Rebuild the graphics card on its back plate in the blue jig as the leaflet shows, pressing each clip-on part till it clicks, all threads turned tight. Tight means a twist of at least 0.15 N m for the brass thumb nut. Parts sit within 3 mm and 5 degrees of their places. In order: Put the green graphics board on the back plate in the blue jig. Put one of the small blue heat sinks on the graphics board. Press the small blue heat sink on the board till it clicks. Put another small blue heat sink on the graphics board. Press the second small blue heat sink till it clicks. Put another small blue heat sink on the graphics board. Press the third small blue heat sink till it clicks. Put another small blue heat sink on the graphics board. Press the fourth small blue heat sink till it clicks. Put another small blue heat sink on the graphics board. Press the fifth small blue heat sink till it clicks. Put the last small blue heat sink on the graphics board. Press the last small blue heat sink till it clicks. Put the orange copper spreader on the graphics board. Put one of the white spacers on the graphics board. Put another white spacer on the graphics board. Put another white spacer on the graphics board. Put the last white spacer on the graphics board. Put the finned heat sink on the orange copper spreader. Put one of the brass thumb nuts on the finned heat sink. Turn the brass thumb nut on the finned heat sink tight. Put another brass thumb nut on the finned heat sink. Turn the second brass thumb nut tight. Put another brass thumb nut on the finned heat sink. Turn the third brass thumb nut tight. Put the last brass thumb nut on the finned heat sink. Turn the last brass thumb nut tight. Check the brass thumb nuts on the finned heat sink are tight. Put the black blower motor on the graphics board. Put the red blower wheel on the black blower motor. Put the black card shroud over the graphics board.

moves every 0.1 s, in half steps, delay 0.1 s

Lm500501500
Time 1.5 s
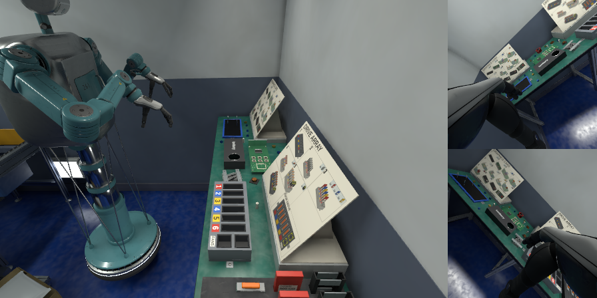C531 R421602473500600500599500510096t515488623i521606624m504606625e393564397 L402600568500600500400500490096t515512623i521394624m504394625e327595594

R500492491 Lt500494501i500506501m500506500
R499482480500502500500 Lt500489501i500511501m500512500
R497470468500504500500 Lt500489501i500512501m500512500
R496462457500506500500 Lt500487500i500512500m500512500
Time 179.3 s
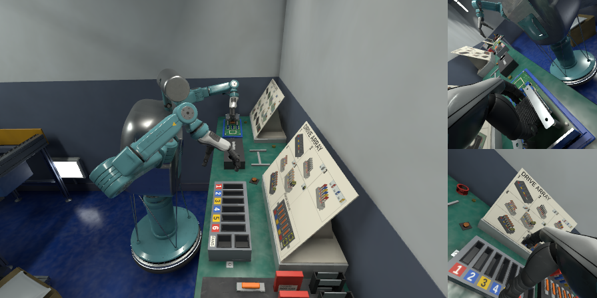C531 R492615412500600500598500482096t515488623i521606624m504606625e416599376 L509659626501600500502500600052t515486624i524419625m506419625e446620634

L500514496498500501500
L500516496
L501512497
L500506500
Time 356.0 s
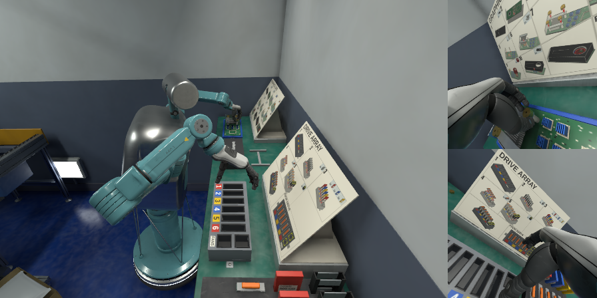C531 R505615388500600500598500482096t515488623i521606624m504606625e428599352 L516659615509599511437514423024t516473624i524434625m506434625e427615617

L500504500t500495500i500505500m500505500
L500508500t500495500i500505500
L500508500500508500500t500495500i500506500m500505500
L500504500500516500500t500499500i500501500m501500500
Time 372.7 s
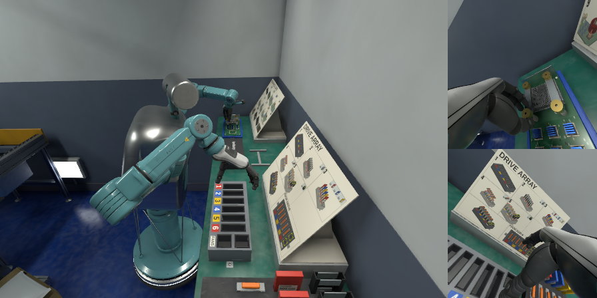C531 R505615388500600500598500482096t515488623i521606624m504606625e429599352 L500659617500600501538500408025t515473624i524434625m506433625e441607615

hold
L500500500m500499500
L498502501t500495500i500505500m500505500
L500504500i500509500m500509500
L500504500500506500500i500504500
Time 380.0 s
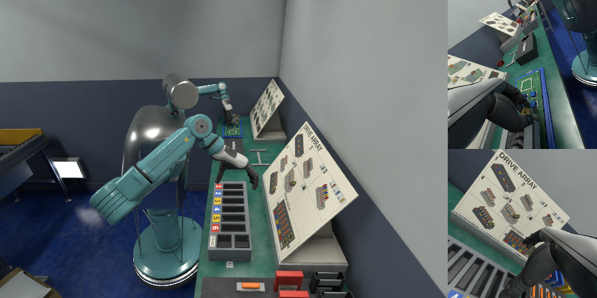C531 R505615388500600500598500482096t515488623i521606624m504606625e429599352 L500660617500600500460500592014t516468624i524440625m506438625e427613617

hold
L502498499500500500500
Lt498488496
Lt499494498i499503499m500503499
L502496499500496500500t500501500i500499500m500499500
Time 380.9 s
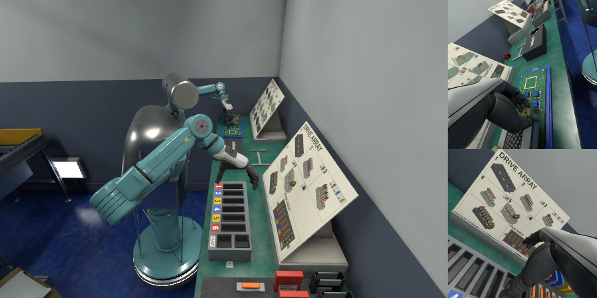C531 R505615388500600500598500482096t515488623i521606624m504606625e429599352 L500659616499600500431499572018t516470624i524438625m506437625e421616617

L500500500499388498500
L502500499499390498500t500501500
L499498498500390500500i500498500e478518491
L500498500500392500500
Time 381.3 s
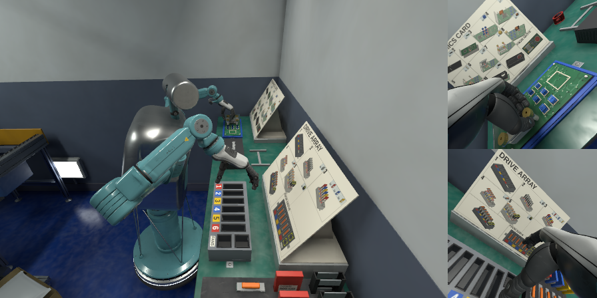C531 R505615388500600500598500482096t515488623i521606624m504606625e429599352 L500659616499600500400499500023t516473624i524435625m506434625e407625615

L503500501500392500500t499500500
L503502501500388500500
L503500501502384499500
L501500502502380499500
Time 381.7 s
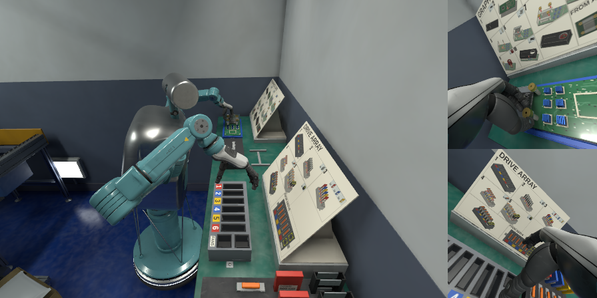C531 R505615388500600500598500482096t515488623i521606624m504606625e429599352 L500659616500600499437499422024t515472624i524434625m506434625e414620617

L501500502500376500500
L501500502501374502500e617440496
L500502500501376502500
L500500500501410502500
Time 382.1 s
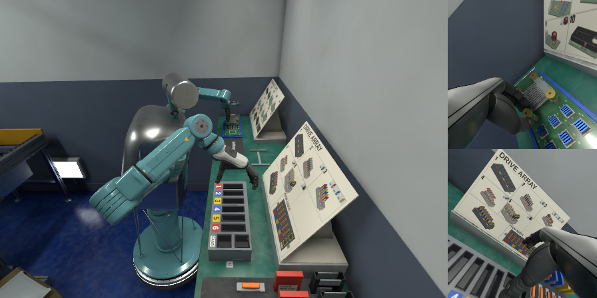C531 R505615388500600500598500482096t515488623i521606624m504606625e429599352 L500659617501600500510499400024t515472624i524434625m506434625e431611617

L499502498499458503500
hold
hold
L500500500
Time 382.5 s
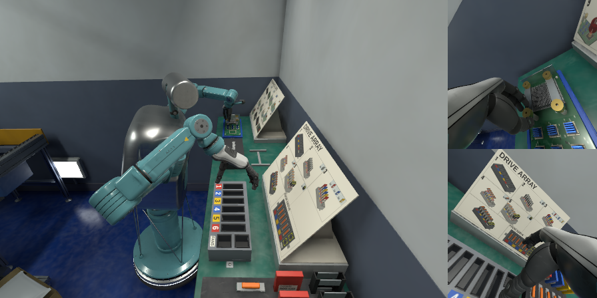C531 R505615388500600500598500482096t515488623i521606624m504606625e428598352 L500659616501600500538499408024t515472624i524434625m506434625e441608615

Lt500496500i499504500m500504500
L500502500t500495500i499506500m500505500
L500504500500502500500t500495500m500505500
L500504500500510500500t500500499i500506500m500505500
L500502500500528500500t500497499i500502499m500502499
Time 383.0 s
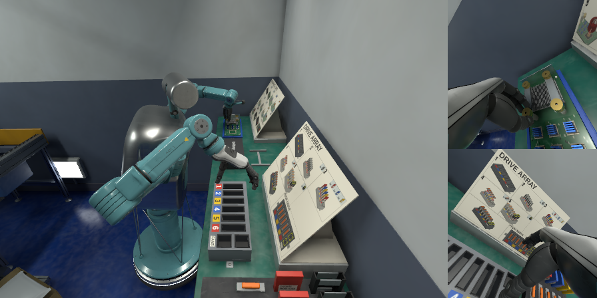C531 R505615388500600500598500482096t515488623i521606624m504606625e428598352 L500659616500600500537500407017t515470625i524438626m506438626e441608615

L500502500500568500500t501491497i500503498m500503498
L500502500500602500500t501486496i499505497m500504497
L500500500500618500500t501486496m500505498
L500498500500622500500
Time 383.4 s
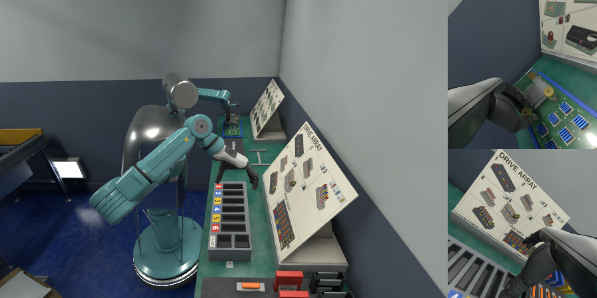C531 R505615388500600500598500482096t515488623i521606624m504606625e428598352 L500660616500600499484499401014t516468624i524439625m506439625e430612617

L500498500499620498500e395558489
L498500501499616498500t500488497
L500500500499612498500e440548484
L500498500499608498500
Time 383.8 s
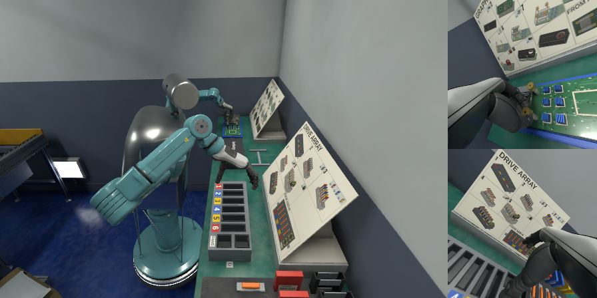C531 R505615388500600500598500482096t515488623i521606624m504606625e429599352 L500660616499600500411499455014t516468624i524439625m506439625e407624615

L500500500499606498500
L500500500499606498500
L500500500500610500500
L500500500500614500500
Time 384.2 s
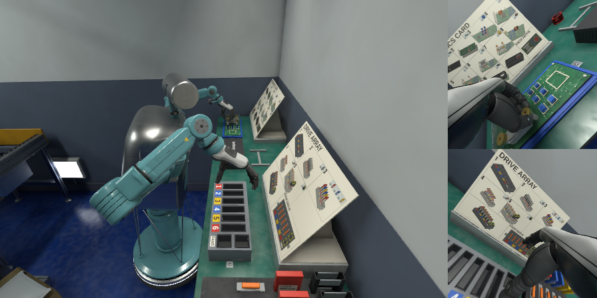C531 R505615388500600500598500482096t515488623i521606624m504606625e429599352 L500660616499600500405499530014t515468624i524439625m506439625e409623616

L500500500500616500500
L500500500500620500500
L500498500499600498500e589452503
L502498499499554498500
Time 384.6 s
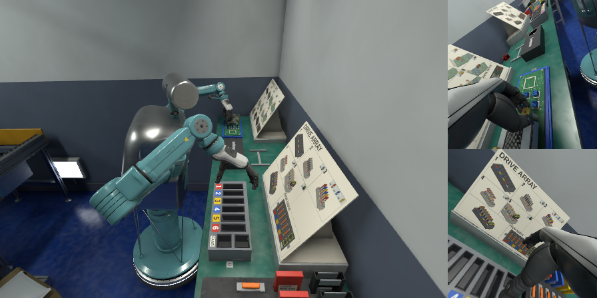C531 R505615388500600500598500482096t515488623i521606624m504606625e429599352 L500660617499600500449499586014t516468624i524439625m506439625e422616617

hold
L499498498500502500500
hold
Lt500491497i499505499m500504498
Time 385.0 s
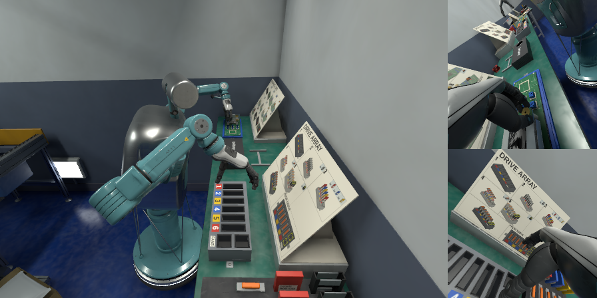C531 R505615388500600500598500482096t515488623i521606624m504606625e428598352 L500660617500600500462500592014t516468624i524439625m506439625e428612617

Lt500496499i500502500m500502499
L500496500501492502500t500501500i500499500m500499500
L500496500501452502500t500501500
L500496500502408499500t500502500i500498500m500498500
L499498498502386499500t500502500i500497500m500497500e403558492
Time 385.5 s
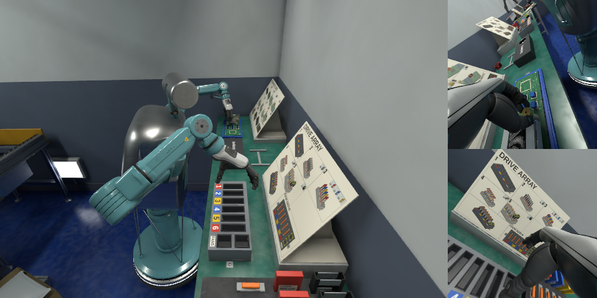C531 R505615388500600500598500482096t515488623i521606624m504606625e428598352 L500659617499600500450499586017t515470624i524438625m506438625e425614617

L499498498499384498500i500497500
L502498499499388498500m500498500e438548485
L500498500499390498500t500501500
L502498499499392498500t500501500
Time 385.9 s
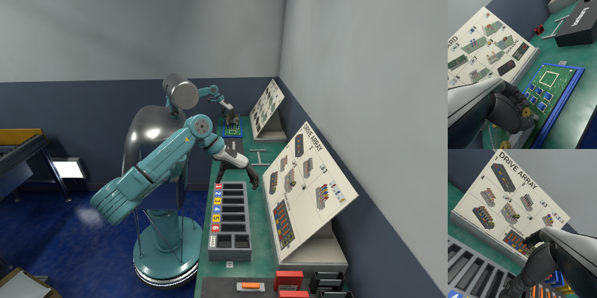C531 R505615388500600500598500482096t515488623i521606624m504606625e429599352 L500659616499600500403499523022t515471624i524435625m506435625e408624615

L502500499500392500500
L503500501500390500500
L501500502500386500500
L501500502500382500500i500499500
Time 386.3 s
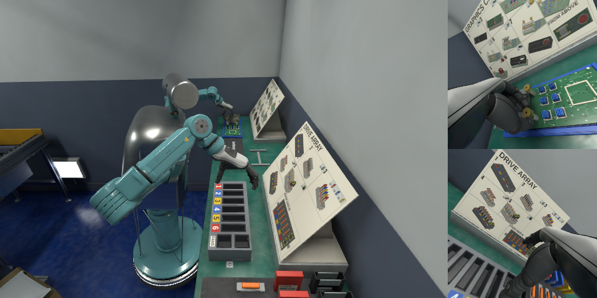C531 R505615388500600500598500482096t515488623i521606624m504606625e429599352 L500659616499600500415499448023t515472624i524434625m506434625e408623615

L501500502502380499500
Re500500500 L501500502503376501500e613438500
L501502502501374502500
L501498502501382502500
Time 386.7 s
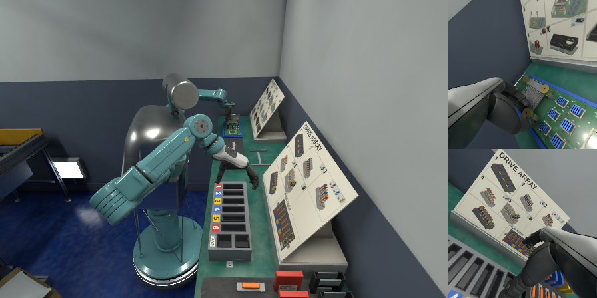C531 R505615388500600500598500482096t515488623i521606624m504606625e429599352 L500659616501600499483499401024t515472624i524434625m506434625e427613617

L499502498499424503500
L500500500501470502500
hold
hold
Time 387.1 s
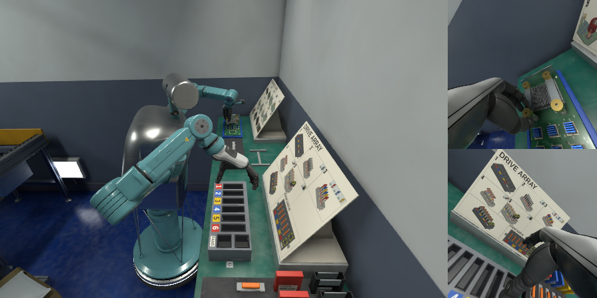C531 R505615388500600500598500482096t515488623i521606624m504606625e429599352 L500659616501600500538500408024t515472624i524434625m506434625e441608615

hold
L500502500t500495500i500505500m500505500
L500504500i500509500
L500504500500508500500t500495500i500504500m500505500
L500502500500522500500t500501500i499505500m500505500
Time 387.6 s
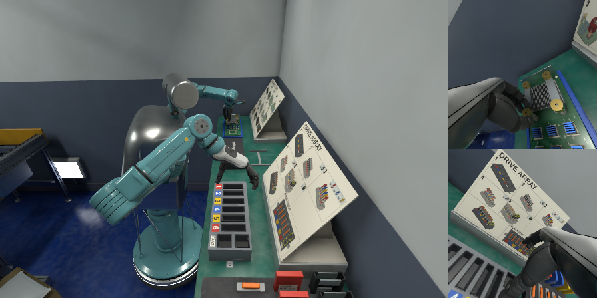C531 R505615388500600500598500482096t515488623i521606624m504606625e429599352 L500659616501600500538500407017t515470625i524439625m506438626e441608615

L498502501498560501500t500496499i499500500m500502499
L500502500498598501500t500491497i499503499m500504498
L499500498500618500500t501486496i499504498m500504497
L499500498499620498500t500486496i499505498m500505498
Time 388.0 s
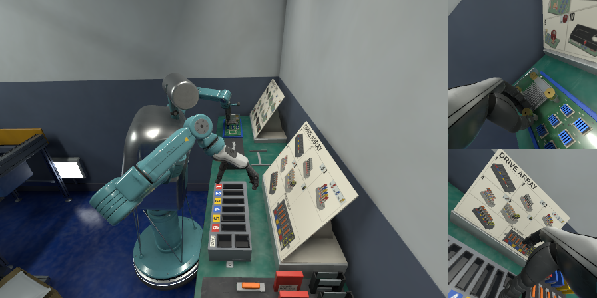C531 R505615388500600500598500482096t515488623i521606624m504606625e429599352 L500660616499600499477499403015t516469624i524439625m506439625e426614617

L498500501499620498500
L498500501499618498500i499506498e411554485
L498500501501614497500
L500500500499610498500e460536487
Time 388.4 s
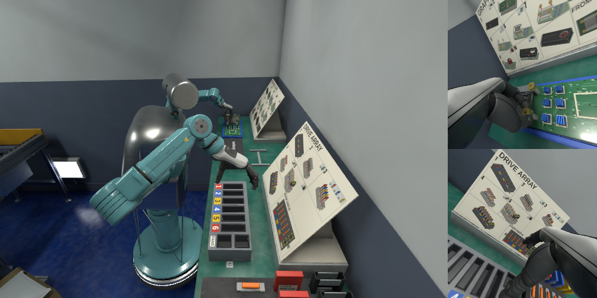C531 R505615388500600500598500482096t515488623i521606624m504606625e429599352 L500660616499600500418499443014t516468624i524439625m506439625e411622616

L498500501499606498500
L501500502499606498500
L501500502500608500500
L501500502500612500500
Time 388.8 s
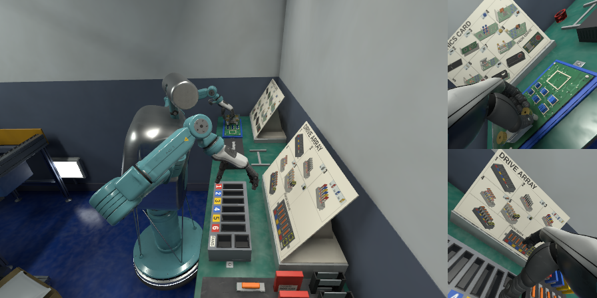C531 R505615388500600500598500482096t515488623i521606624m504606625e429599352 L500660616499600500401499517014t516468624i524439625m506439625e406625615

L501500502498616501500
L501500502498618501500
L500498500500606500500t498489496m500506497
L502498499499564498500
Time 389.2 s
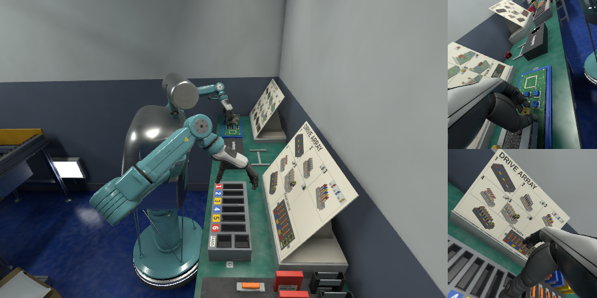C531 R505615388500600500598500482096t515488623i521606624m504606625e429599352 L500660617500600500445500584014t516468624i524439625m506439625e420616617

L502498499498524501500
hold
hold
L500496500t499489497i499505499m500505498
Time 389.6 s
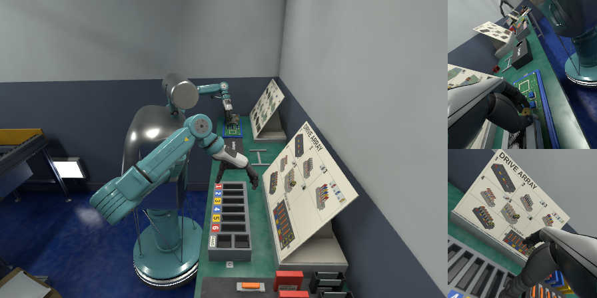C531 R505615388500600500598500482096t515488623i521606624m504606625e429599352 L500660616500600499462500592014t515468624i524439625m506439625e428613617

L500496500502488499500t499495499i500502499m500502499
L500496500503446501500t500501500i500499500m500499500
L500496500501404502500t500501500
L500496500500386500500t501502500i500498500m500498500e410552491
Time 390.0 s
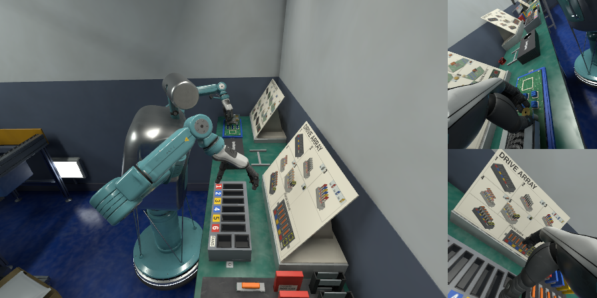C531 R505615388500600500598500482096t515488623i521606624m504606625e429599352 L500659617499600501432499573017t515470624i524438625m506437625e419617617

L500498500499386498500t501502500i500498500m500498500
L502498499499388498500i500498500e443546485
L499498498499390498500
L501498497499392498500i500499500m500499500
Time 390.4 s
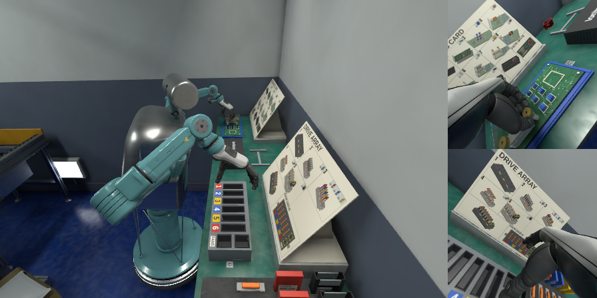C531 R505615388500600500598500482096t515488623i521606624m504606625e429599352 L500659616499600500401499511021t516471624i524436625m506435625e408624615

L500502500500392500500t500501500i500499500m500499500
L503500501500390500500i500499500
L503500501502386499500i499499500m500499500
L501500502500382500500
